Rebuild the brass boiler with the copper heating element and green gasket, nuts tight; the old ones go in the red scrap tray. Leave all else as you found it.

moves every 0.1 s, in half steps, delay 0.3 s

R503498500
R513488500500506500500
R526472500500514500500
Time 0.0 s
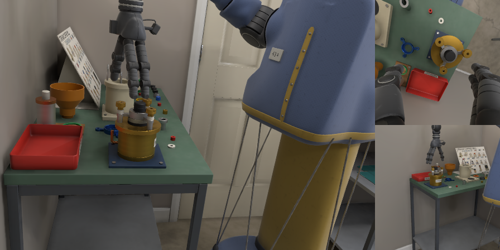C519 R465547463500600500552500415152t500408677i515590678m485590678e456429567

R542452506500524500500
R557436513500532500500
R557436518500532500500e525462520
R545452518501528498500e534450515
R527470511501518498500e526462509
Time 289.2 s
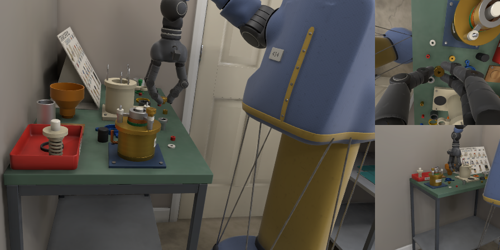C519 R489561493500600500404500473012t500483676i515517678m485517678e457427586

R448470416500498500500e508496445
R446478415500496500500
R448490416499496502500
R450500421498496504500
R465514442499496502500
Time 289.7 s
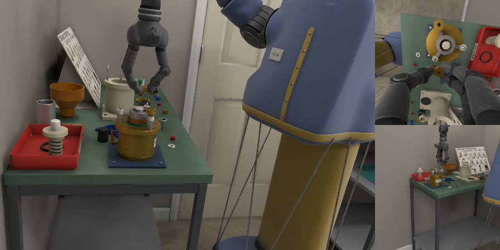C519 R474551472501600501404501471012t500483676i515517678m485517678e461422573

R480520466499496502500
R493514484
R502504496
hold
hold
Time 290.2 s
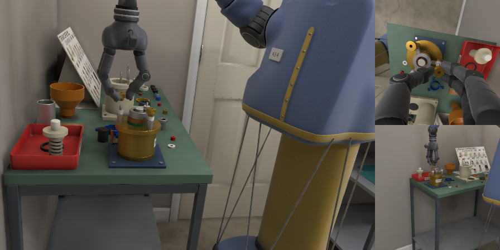C519 R464553456500600501406501467012t500483676i515517678m485517678e461425558

R503504499
R504508500
R504510500
R504508500
R504506500
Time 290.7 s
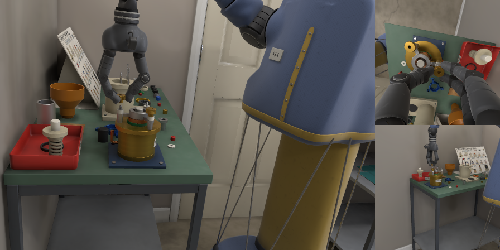C519 R464554456500600500406500467012t500483676i515517678m485517678e461426557

R503506499
R503506499498500499500
R502506501
R502504501
hold
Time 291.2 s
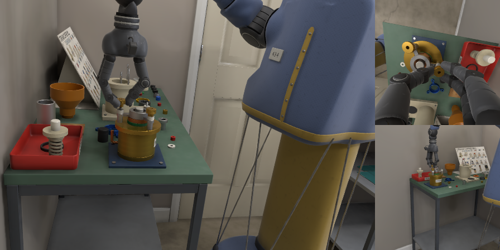C519 R464557456500600500406500467012t500483676i515517678m485517678e460427557

R503498499
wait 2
R503498499500522500500e498504495
R503498497500550500500
R502498496500574500500
R502498496500588500500
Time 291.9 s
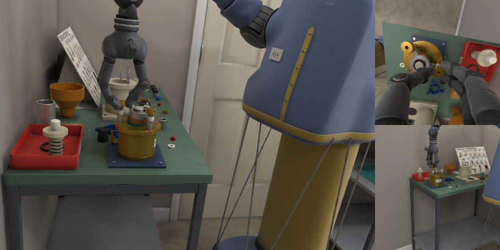C519 R464558456500600500406500467012t500482676i515516678m485517678e459428557

R502498496502596501500
R502498496502598501500e486528498
R502498496500596500500
R502498496499598502500
R499498497500598500500e484528502
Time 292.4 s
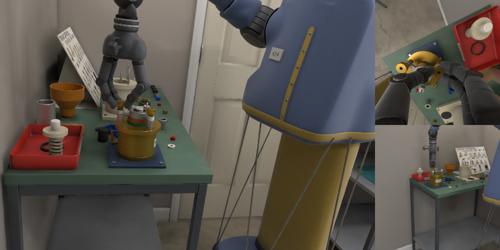C519 R464558456500600500406500534012t500482676i515516678m485516678e455434558

R499498497500598500500
R499498497500596500500
R499498497500596500500
R498498499500596500500e488522502
R500498500502598501500
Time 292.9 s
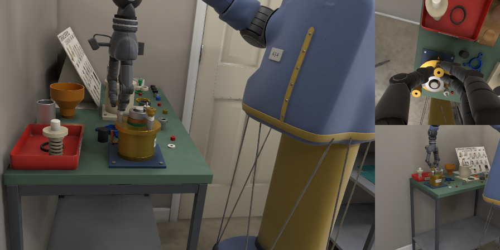C519 R464558455500600500470500595012t500482676i515516678m485517678e452440559

R500498500501598503500
R500498500499600502500
R499498502500598500500t500512496i500490497m500490496e487528505
R501498503500596500500
R502498501500596500500e492518503
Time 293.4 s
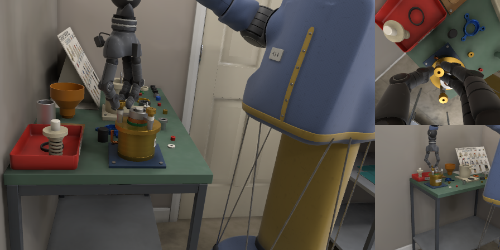C519 R463558455500600500557500582012t500482676i515516678m485517678e448447559

R504498502500596500500
R504498502502594501500e503494499
R504498502502592501500e505486498
R504498502500590500500
R504498502500590500500e491518505
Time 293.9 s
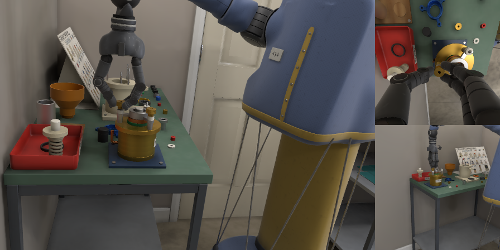C519 R462558456500600499600500506012t500483676i515516678m485517678e446452561

R504498502500594500500
R506498500502594501500e505490498
R506498500500592500500e508482501
R506498500499588502500
R504498500500586500500
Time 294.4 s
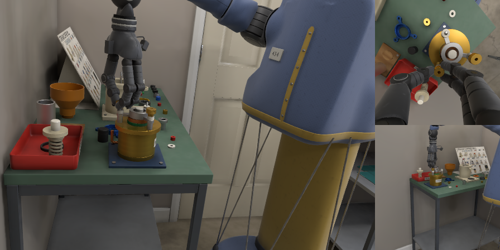C519 R463558457500600500570500428012t500483677i515516678m485517677e445453561

R505498498500586500500e494516498
R505498498500586500500e507486492
R505498498502588501500e506484496
R505498498500582500500
R503498497500552500500
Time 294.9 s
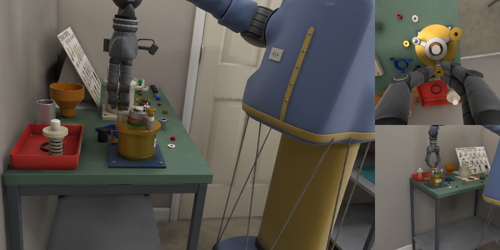C519 R463558457500600500495500400012t500482677i515516678m485517677e446452561

R503498499500520500500
hold
hold
Rt500507497i500495498m500495498e505488498
R502500496500496500500t500501500i500499500m500499500e510480497
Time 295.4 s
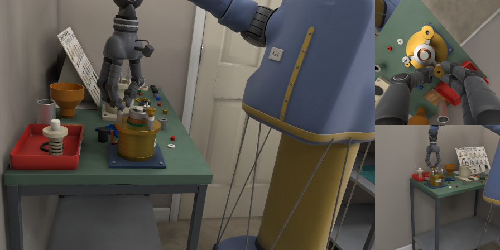C519 R464558457500600500442500419012t500482677i515516678m485517677e446451561

R502500496499486502500t500499500i500501500m500501500e508486497
R503498499499472502500t500498500i500503500m500503500
R503498499500444500500t500497499i500504500m500505500
R501498498500418500500t500494499i500508500m500508500e507484499
R501498498500406500500t500494500m500508501
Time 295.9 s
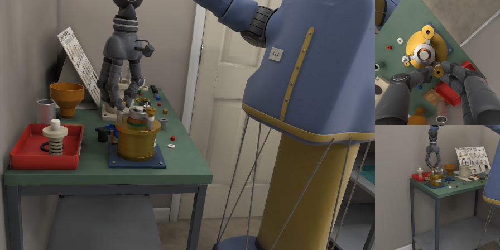C519 R464558456500600500446500416014t500480677i515516678m485517677e448448560

R502496501500402500500i500504500m500503501
R502496501500402500500t500499500e510480497
R500496500500402500500m500499500
R501498498500402500500t500501500e513478495
R501498498500400500500
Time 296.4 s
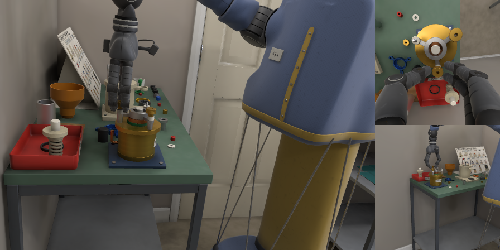C519 R463559456500600500515500401029t500473677i515524678m485526678e449444560

R503496499500400500500e513476495
R503498499500402500500
R503496497499402502500e514478493
R503498497500400500500
R503496499500400500500e516476493
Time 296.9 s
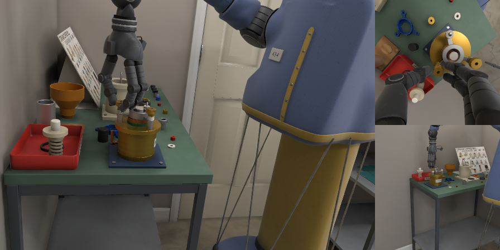C519 R463559456500600500588500453028t500474677i515525678m485525678e453437559

R503496497500400500500
R505496498500400500500e518474492
R505498498500400500500
R503498499498400499500e518476492
R503498499498400499500
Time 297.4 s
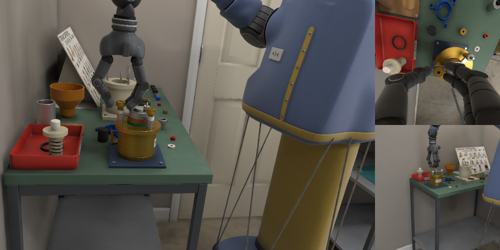C519 R463558456500600500591500542028t500474677i515525678m485525678e458430557

R504496500500402500500
R504496500500402500500e522474488
R505496498500400500500
R504496500500402500500
R504496502500400500500e524476488
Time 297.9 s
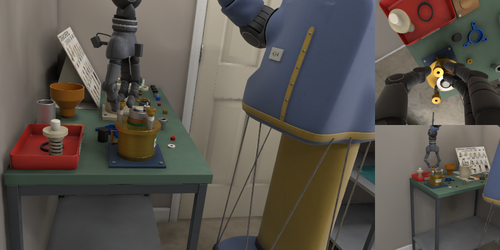C519 R463559455500600500521500598028t500474677i515525678m485525678e464422554

R504496502498402499500
R504498502498402499500e527474487
R504498502500402500500
R504496500500400500500
R504496500500400500500
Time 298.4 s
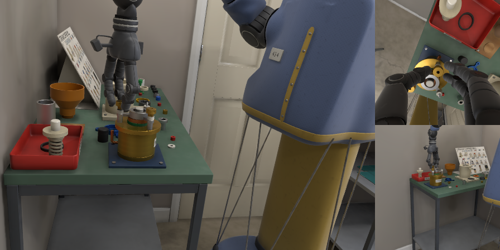C519 R464558455500600500434500575028t500474677i515525678m485525678e471414551

R501498503500400500500
R501498503500408500500e529478482
R504498502500442500500
hold
hold
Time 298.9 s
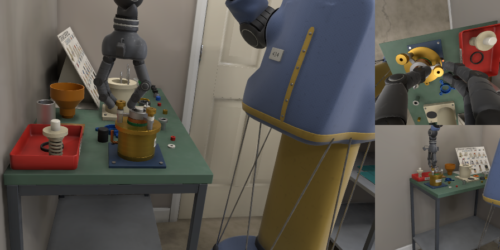C519 R464558456500600500400500492028t500474677i515525678m485525678e479407547

hold
hold
R503496497500502500500t500505500i500494500m500495500e488510504
R503496497500504500500e479516509
R503498499500506500500t500505500i500494500m500495500e474520511
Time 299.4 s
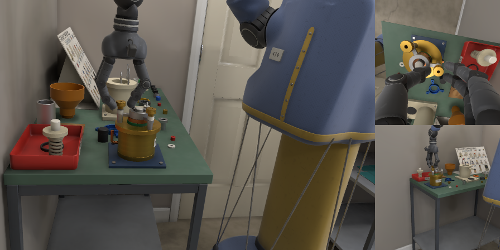C519 R464558456500600500406500467028t500474677i515525678m485525678e482405545

R503498499500510500500t500505500i500494500m500495500e471522512
R503498499500522500500t500501500i500494500m500495500e463532515
R503498499500536500500i500494500m500495500e457540519
R503498499500564500500i500499499m500498499
R505498498502588501500t500507498i500497498m500497499
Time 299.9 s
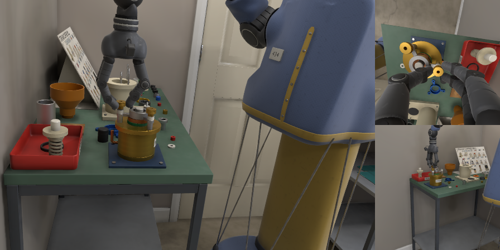C519 R464558456500600500404500471017t500479677i515518679m485519678e478408548

R505498498502600501500t500512496i500494497m500494497
R503498497499602502500t500514495i500491497m500491497
R501498498499602502500i500490496
R501498498500600500500e474532506
R501498498500598500500
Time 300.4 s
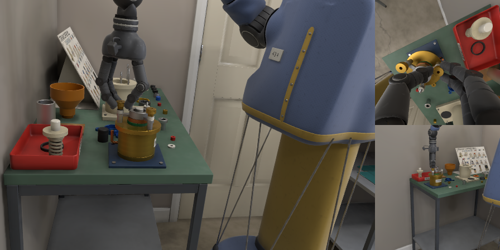C519 R464558456500600500406500534013t500481677i515516678m485517678e468417552

R503498499502598501500
R503498499502598501500e479530504
R503498499500596500500
R502498501500598500500
R502498501500598500500e478530506
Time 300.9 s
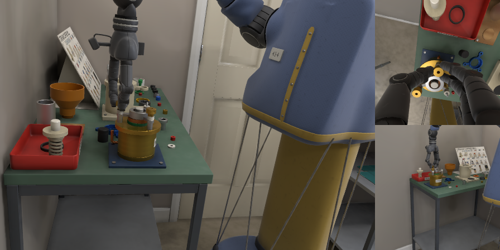C519 R464558455500600500472500596012t500481677i515515678m485516678e461425556

R503498499502598501500
R503498499502598501500
R502498501500598500500e482530506
R502498501500598500500e490518504
R504498502500592500500e495510502
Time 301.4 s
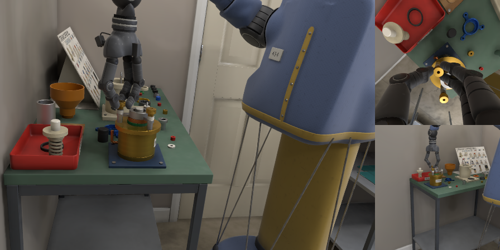C519 R463558455500600500559500581012t500481677i515515678m485516678e456432557

R504498500500588500500
R504498500502588501500
R504498500502594501500e487524501
R504498500500596500500
R504496500500598500500
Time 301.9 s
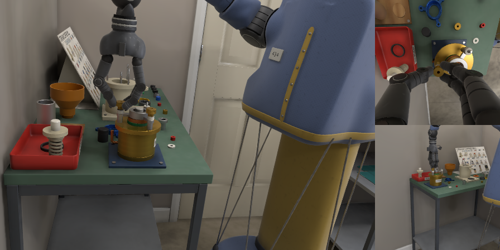C519 R463558456500600499600500506012t500481677i515515678m485516678e453437559

R504498500500598500500e486526503
R504498500502598501500
R505496498502598501500
R505498498500600500500e488528504
R505498498500598500500
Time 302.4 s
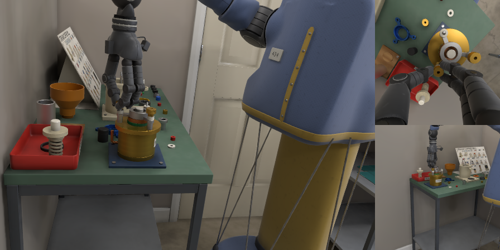C519 R463558456500600500567500426012t500481677i515515678m485516678e450443560

R505496498500598500500e488526502
R505498498500598500500
R505498498500592500500i500492497m500492496e491520501
R503498497500558500500
hold
